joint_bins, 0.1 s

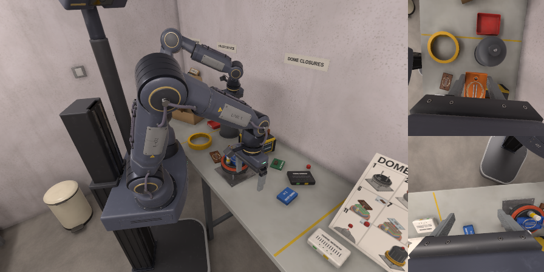R joints -7 20 4 110 -26 57 0, 407 -188 1031, -1 -1 -100, -43 90 0, 100. L joints -17 20 -18 98 -27 70 -55, 435 287 1076, -8 20 -98, 92 40 1, 50. Torso joints 574. Base. Camera 233 -689 1548, 4 84 -54, 99 -9 -7

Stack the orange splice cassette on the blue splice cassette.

128 128 128 128 128 128 128 232 119 133 133 129 130 129 143 92 128 128 128 128
